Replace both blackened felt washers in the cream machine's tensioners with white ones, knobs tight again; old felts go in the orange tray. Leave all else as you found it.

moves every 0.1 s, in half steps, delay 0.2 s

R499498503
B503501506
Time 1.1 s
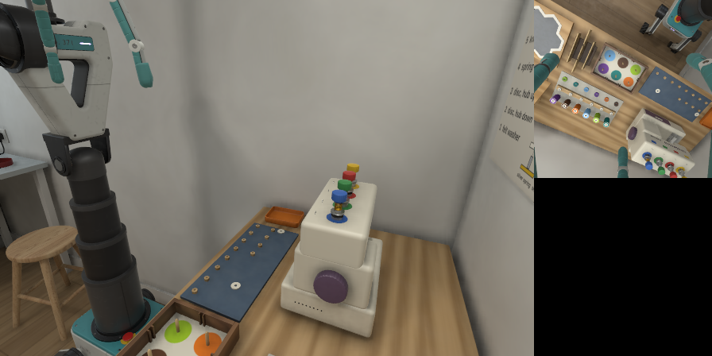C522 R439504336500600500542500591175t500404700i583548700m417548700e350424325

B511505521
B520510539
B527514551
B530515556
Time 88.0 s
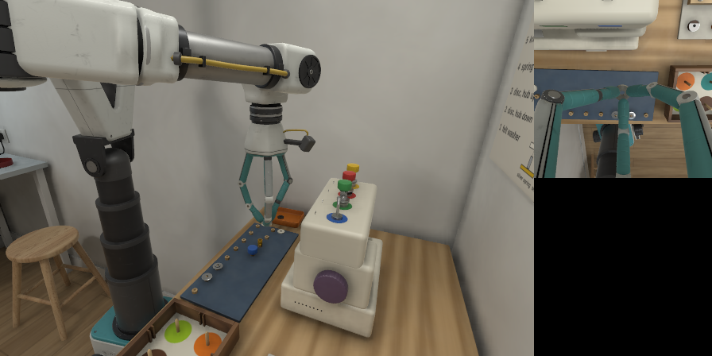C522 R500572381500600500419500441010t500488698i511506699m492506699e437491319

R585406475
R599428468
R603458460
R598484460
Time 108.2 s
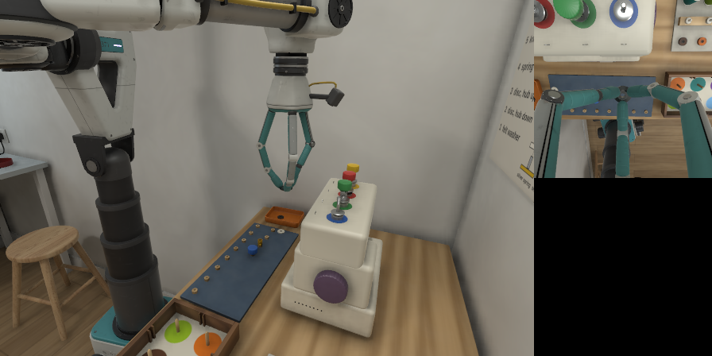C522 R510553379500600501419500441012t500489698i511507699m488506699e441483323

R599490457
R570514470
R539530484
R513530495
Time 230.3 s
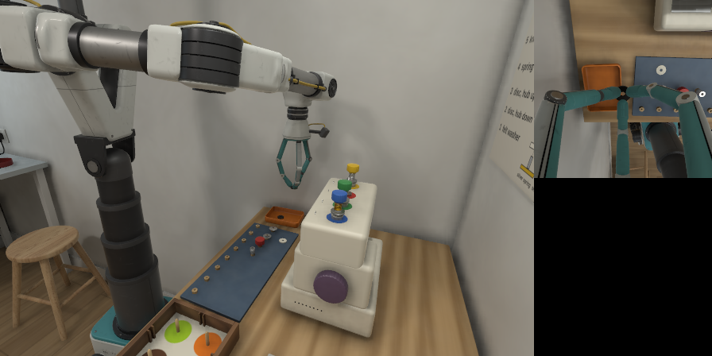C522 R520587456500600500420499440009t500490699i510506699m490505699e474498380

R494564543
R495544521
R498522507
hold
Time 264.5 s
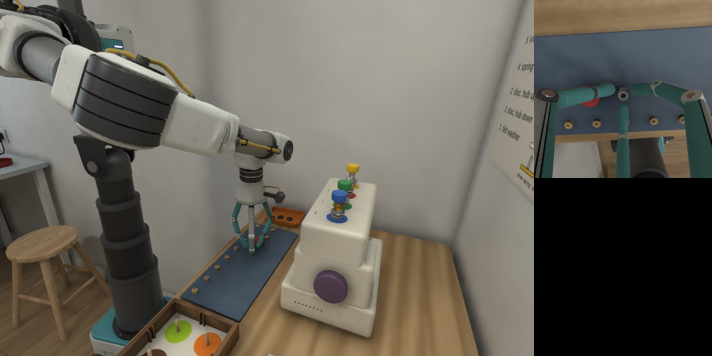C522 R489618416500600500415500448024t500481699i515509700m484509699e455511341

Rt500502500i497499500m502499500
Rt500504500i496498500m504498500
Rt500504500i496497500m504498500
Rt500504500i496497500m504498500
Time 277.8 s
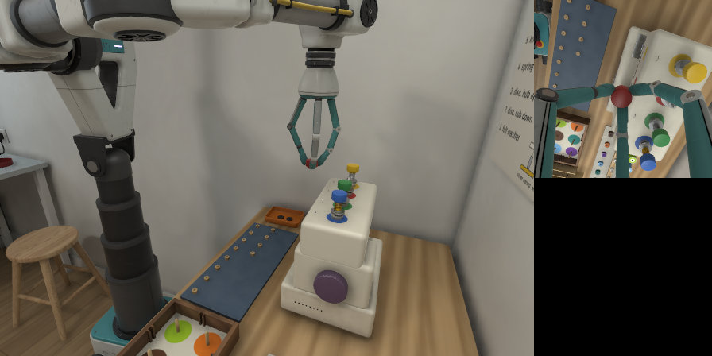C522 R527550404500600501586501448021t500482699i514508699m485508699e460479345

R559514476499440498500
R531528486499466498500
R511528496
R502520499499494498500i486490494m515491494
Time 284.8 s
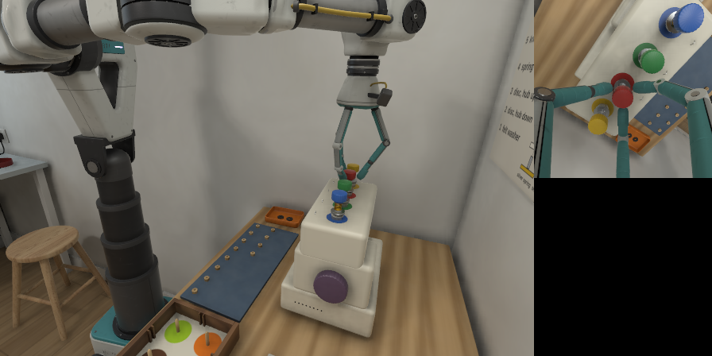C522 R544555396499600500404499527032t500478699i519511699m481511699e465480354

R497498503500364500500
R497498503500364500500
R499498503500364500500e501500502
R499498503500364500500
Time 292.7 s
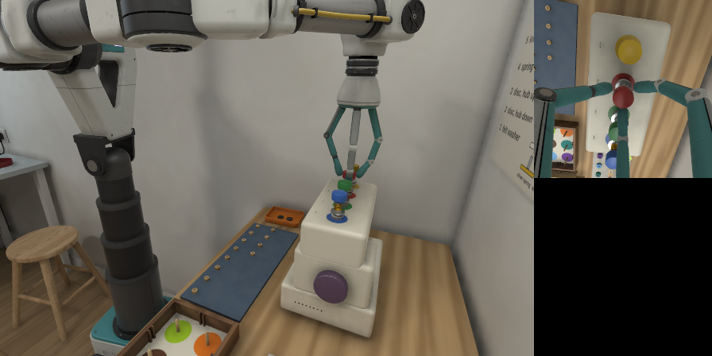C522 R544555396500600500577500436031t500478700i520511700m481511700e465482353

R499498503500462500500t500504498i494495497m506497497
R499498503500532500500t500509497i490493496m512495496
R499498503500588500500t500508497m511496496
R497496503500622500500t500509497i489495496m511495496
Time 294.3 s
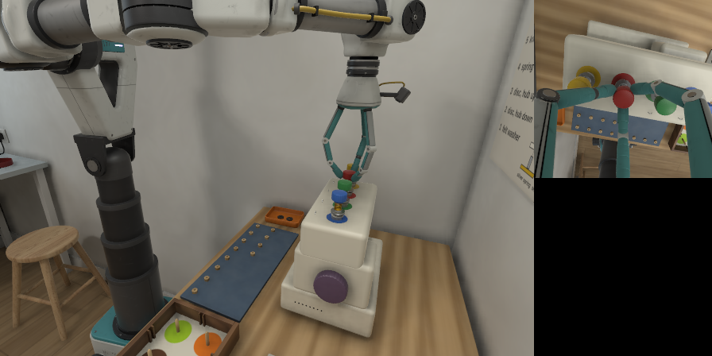C522 R544555396500600500433500425022t500483699i516508699m485509699e465481354

R497496503500636500500t500512496i483494494m516490494
R497496503498636501500
R497496503498638501500
R497496503498638501500t500507498i488498497m511493496e499490504
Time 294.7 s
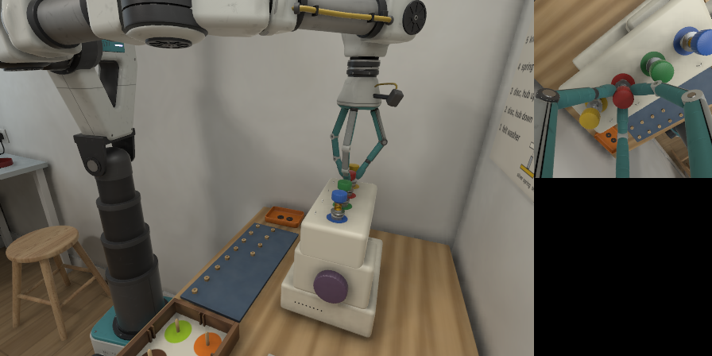C522 R544555396500600500400500499021t500483698i515509699m485508699e465481353

R497496503499636498500
R497496503499636498500
R497496503500636500500i488497496
R498496505500636500500
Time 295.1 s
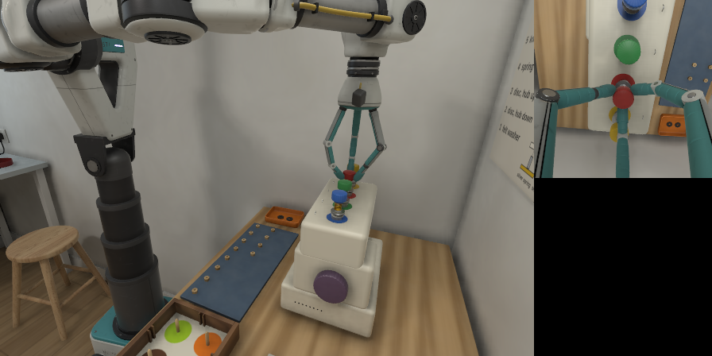C522 R544555396500600500441500581022t500483699i515509699m485508699e465479354

R498496505500636500500
R498496505500636500500
R499496503500628500500
R499496503500590500500
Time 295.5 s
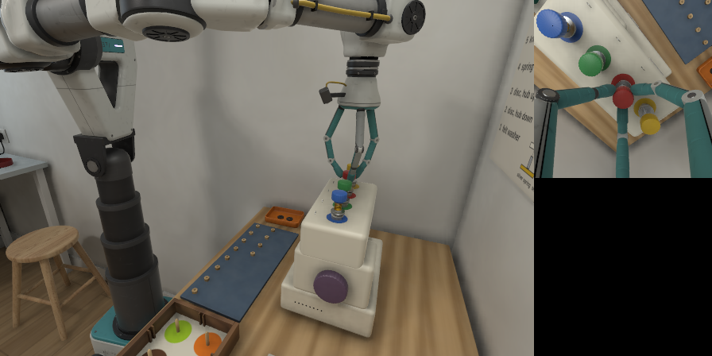C522 R544555396500600500520500598022t500483699i515509699m484508699e465478354

R499496503500546500500m512494496
hold
hold
Rt500509498i486496496m514493495
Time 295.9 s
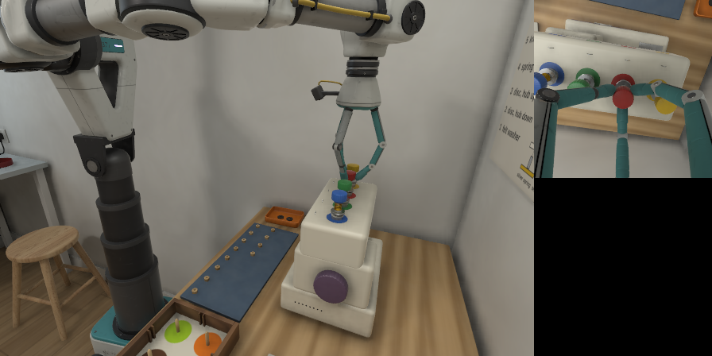C522 R544555396500600500570500571022t500483699i515509699m484508699e465478354

Rt500507498i489497497m511494496
Rt500502499i496499499m504498499
R499496503500492500500t500499500i501500500m499500500
R497496503500454500500t500499500i501501500m499501500
R497496503500410500500t500499500i501501500m498501500
R497498503500378500500t500498500i502502500m498502500
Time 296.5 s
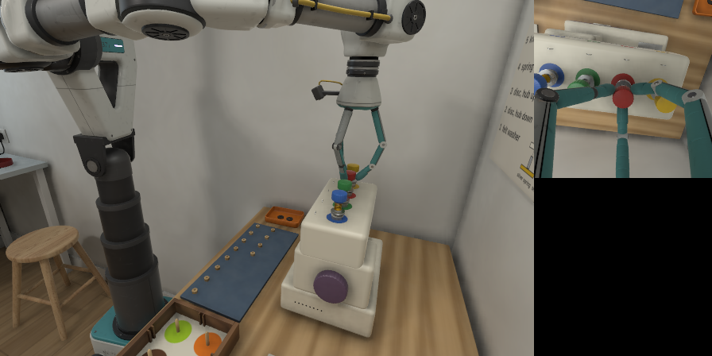C522 R544555396500600500571500570024t500482699i516509699m484508699e465478354

R499498503500368500500i502501500
R499498503499364498500t500499500
R499498503499364498500t500499500i501500500m499501500
R497498503500364500500t500499500
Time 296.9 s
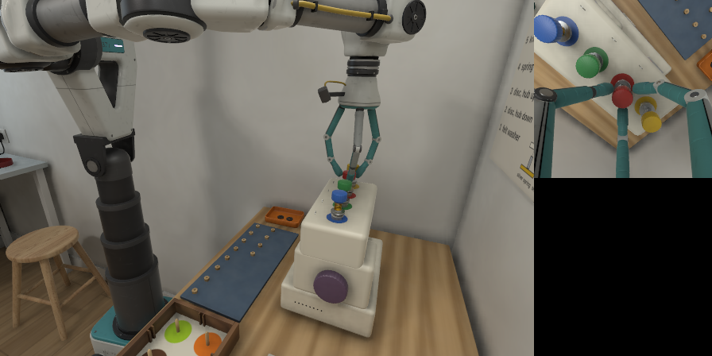C522 R544555396499600501506500600030t500479699i518511699m481510699e465479354

R497498503500364500500i501501500
R499498503500364500500t500499500
R498498501499364498500
R498498501499364498500
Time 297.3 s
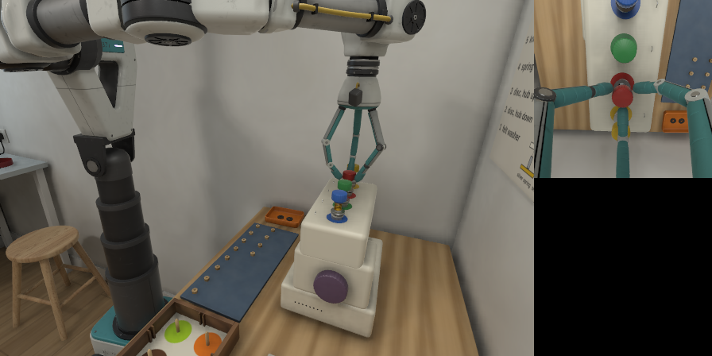C522 R544555396499600500430499571032t500478699i519511699m480511699e465480354

R497498503500364500500
R497498503500364500500
R497498503500364500500
R499498503499364498500
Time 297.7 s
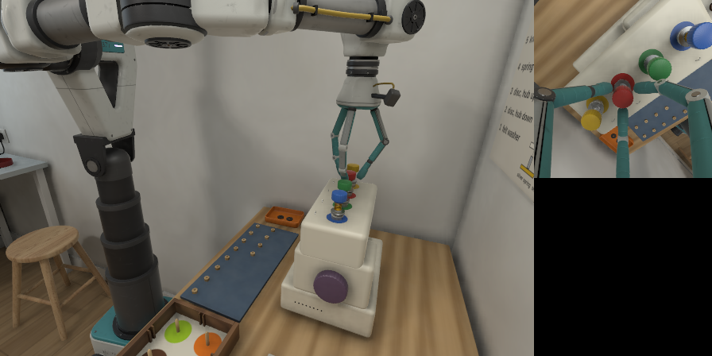C522 R544555396500600500400500506032t500477699i519512699m480511699e465481353

R499496503500364500500
R497496503500364500500e500500500
R497496503500364500500
R497498503500364500500
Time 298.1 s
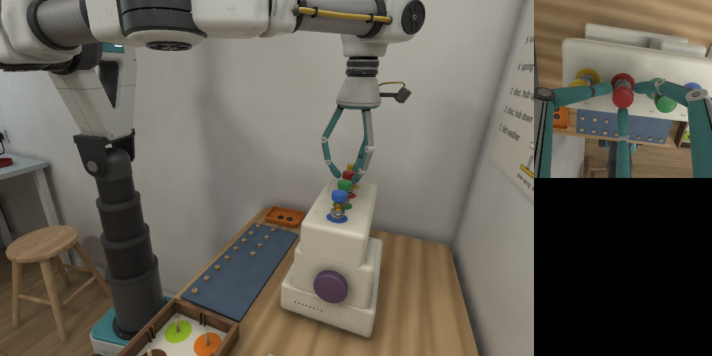C522 R544555396500600500436500423032t500477699i519512699m480511699e465482353

R499498503500364500500
R499498503500364500500
R499496503500364500500
R496496501500364500500
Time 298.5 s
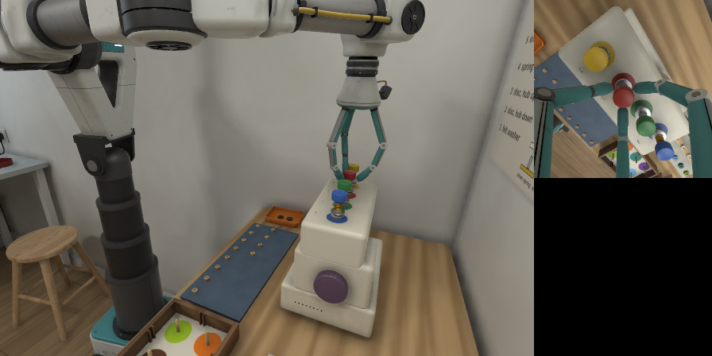C522 R544555396500600500504500400032t500477699i519512699m480511699e465482353

R496498501500364500500t500502500i498498500m502499500
R499498503500364500500t500504500i496497500m504498500
R499498503500372500500m504498500
R499498503500410500500t500504500i496498500m504498500
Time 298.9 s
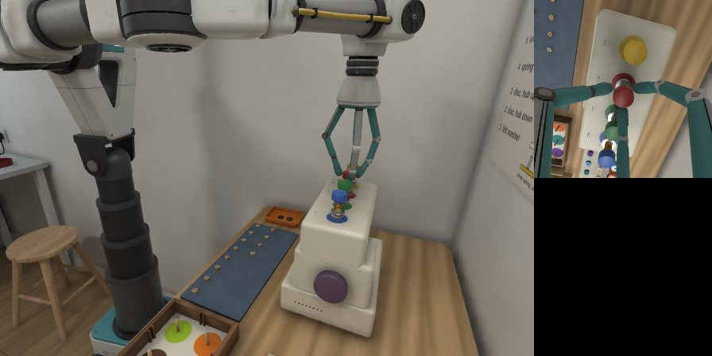C522 R544555396500600500577500436032t500478699i519511699m481511699e465482353

R497498503500462500500t500501500i499499499m502499499
R497498503500532500500t500505498i493494497m507496497
R497498503500588500500t500509497i488491495m512493495
R497498503500622500500t500510497i486490495m514492495
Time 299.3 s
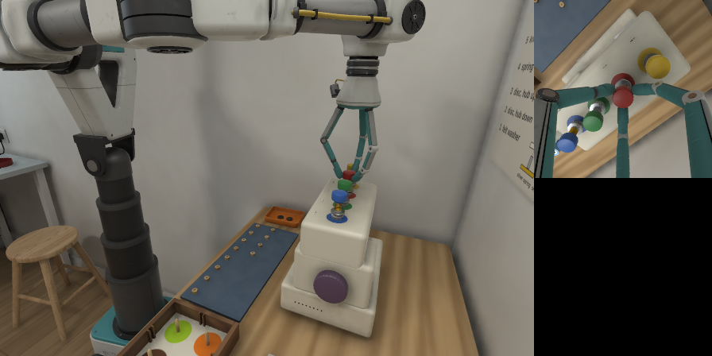C522 R544555396500600500599500487025t500482699i516511699m484509699e465483353

R497496503500634500500t500507498i488493496m510492497
R497496503500636500500i488494496m509492497e500494500
R497496503500636500500t500507498
R497496503500636500500
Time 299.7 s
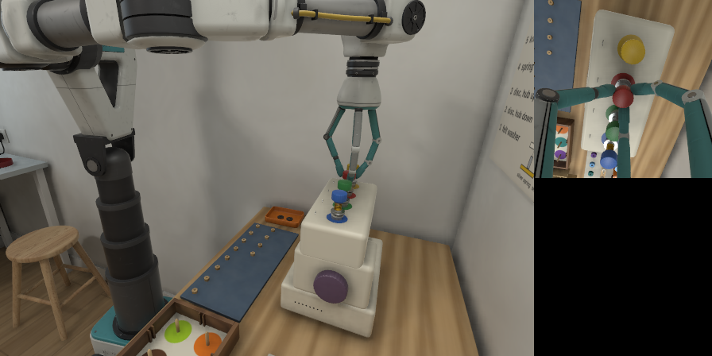C522 R544555396500600500567500425022t500483699i515509699m486510699e465483353

R498496505500636500500
R497496503500636500500
R497496503498636501500
R497498503498636501500m508491496
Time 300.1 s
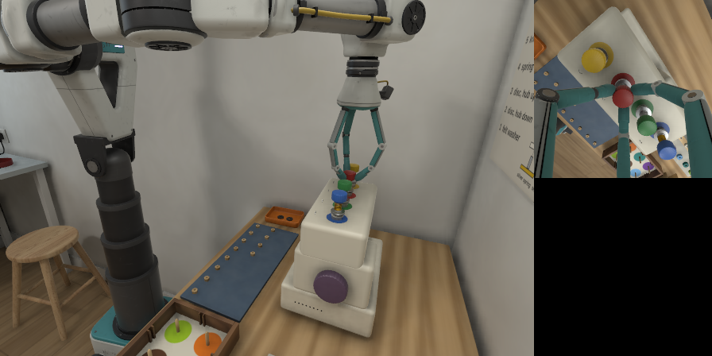C522 R544555396500600500489500401022t500483699i515509699m486509699e465482353

R499498504498636501500
R499496503499636498500
R499496503499636498500
R499496503499636498500
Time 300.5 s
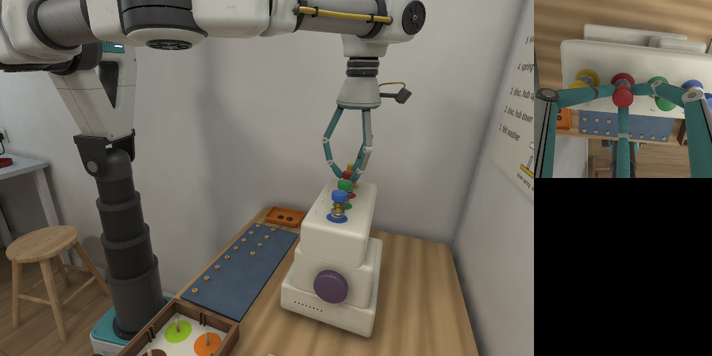C522 R544555396499600500419499441022t500483699i515509699m486509699e465481354

R499496503500636500500e502494506
R499496503500636500500
R499496503500638500500
R499496503500638500500
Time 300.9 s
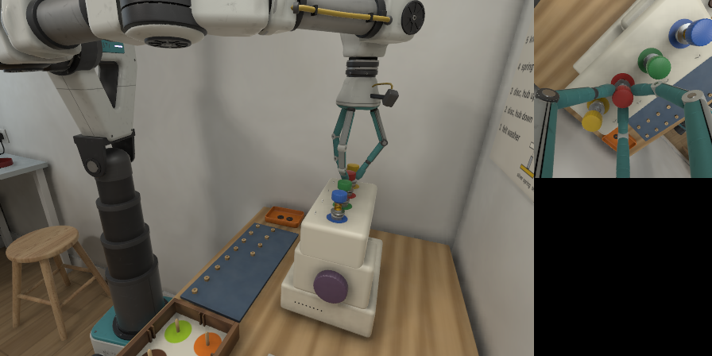C522 R544555396500600500402500520022t500483699i515509699m485509699e465481353

R499496503500636500500
R499496503500636500500
R497498503500636500500
R497498503500636500500
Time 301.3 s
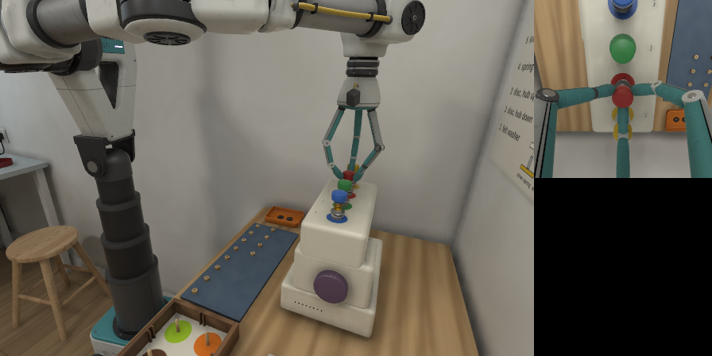C522 R544555396500600500441500580022t500482699i515509699m485509699e465480354

R496496501500636500500
R498496501500636500500
R498496501500630500500
R497496503500590500500
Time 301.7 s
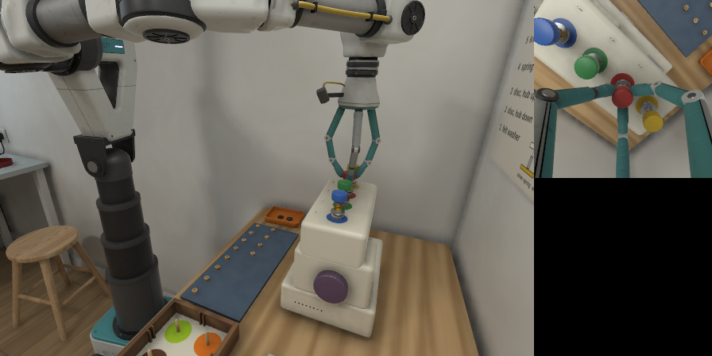C522 R544555396500600500530500595022t500482699i514509699m485508699e465479353

R497496503500546500500
hold
hold
hold
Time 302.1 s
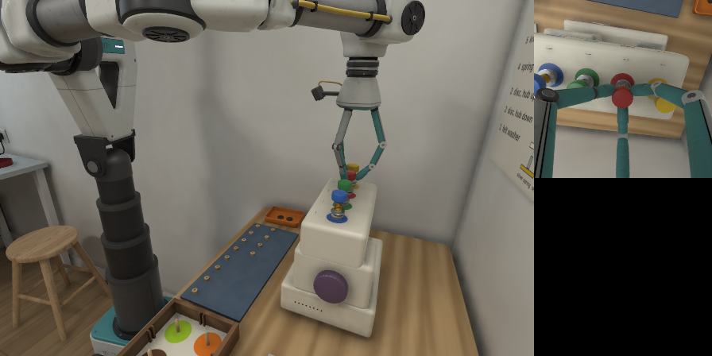C522 R544555396500600500571500570022t500482699i514509699m485508699e465479353

Rt500506498i492495497m507494497
R496496501500492500500t500502499i497498499m502498499
R496496501500456500500t500499500i501500500m499500500
R496496501500416500500t500499500i501501500m499501500
R499498503500386500500t500498500i502500500m499501500e502498506
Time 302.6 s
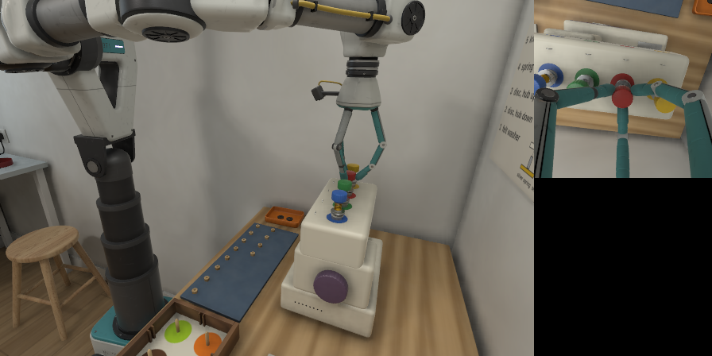C522 R544555396500600501570500571023t500482699i515510699m484509699e465479353

R499498503500376500500t500498500i502500500m499501500
R499498504500374500500m499501500
R497498503500374500500m500501500
R497498503499372498500i502501500m499501500
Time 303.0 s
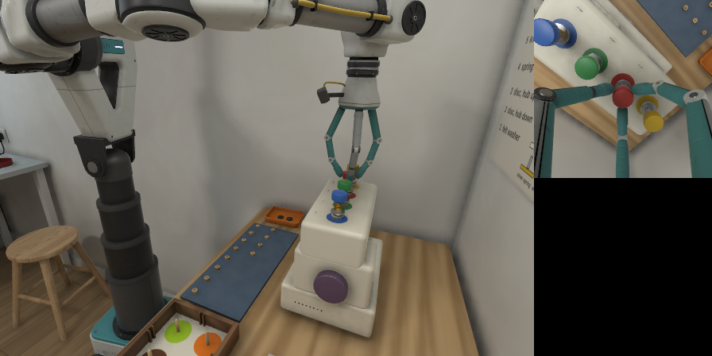C522 R544555396500600501520499598027t500480699i517511699m482509699e465478354

R499498503499372498500t500499500m499501500
R499498503499372498500
R499498503500374500500
R497498503500374500500t500499501
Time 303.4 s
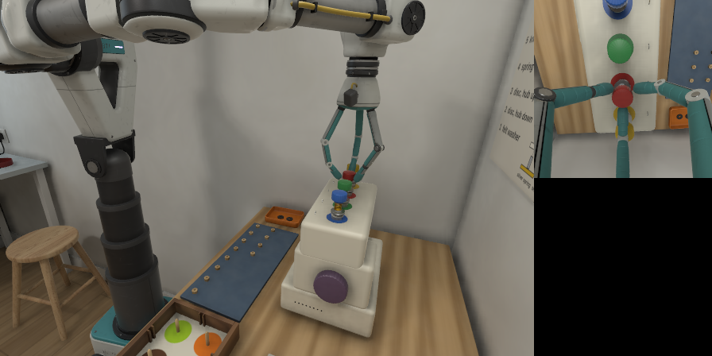C522 R544555396500600500445500584030t500479699i519511699m481511699e465479353

R496496501500374500500i501500500
R497496503499372498500
R499496503499372498500
R499498503499372498500
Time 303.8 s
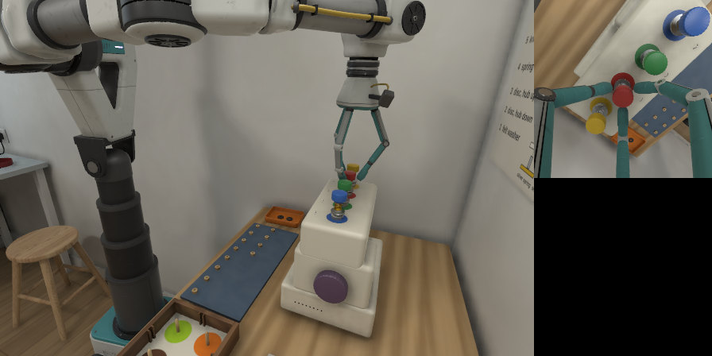C522 R544555396500600500401500512032t500477700i520512699m481511699e465480354

R499498503500374500500
R497498503500374500500
R497498503500372500500
R497498503500372500500
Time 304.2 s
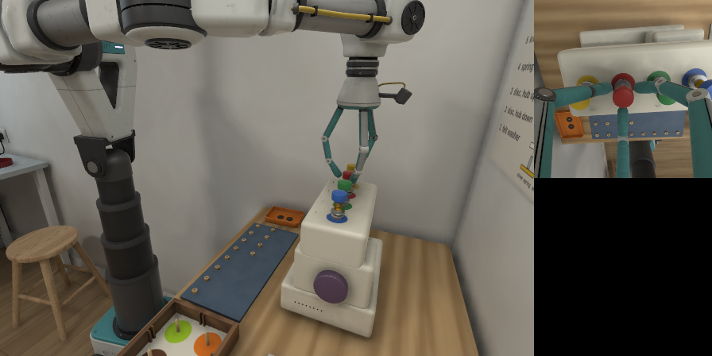C522 R544555396500600500421500438033t500477700i520512699m481511699e465481353

R498498501500372500500
R498498501500374500500
R499498503499374498500
R497496503499374498500
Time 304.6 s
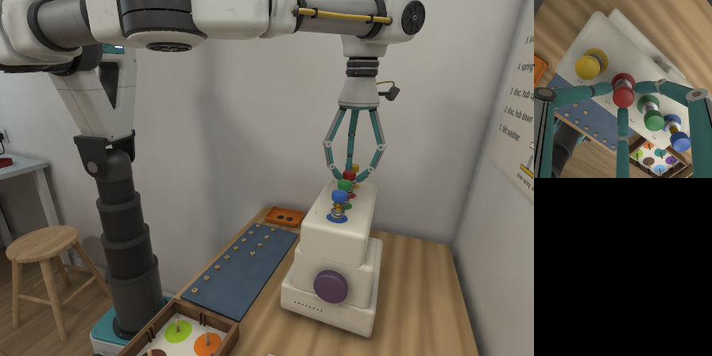C522 R544555396500600500488500401033t500477700i520512699m481511699e465482353

R497496503500372500500
R497496503500372500500
R499498503500372500500t500503500i498499500m502499500e501500502
R499498503500372500500t500505500i496498500m504498500
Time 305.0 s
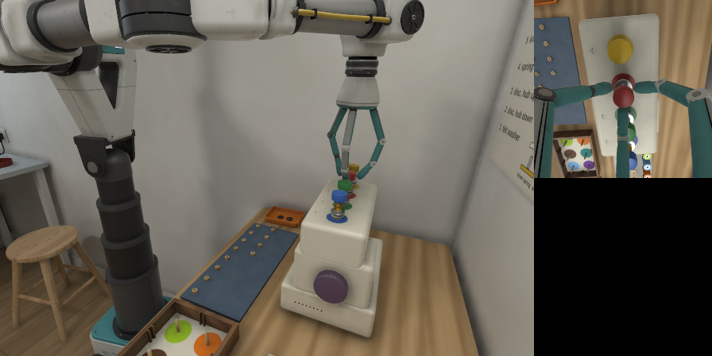C522 R544555396500600500561500421033t500477700i520512699m481511699e465483353

R498498501500380500500t500505500
R497498503500416500500t500505500i496498500m504498500
R499498503500466500500t500502500i499499500m502500500
R499498503500530500500t500506498i494495498m508497498
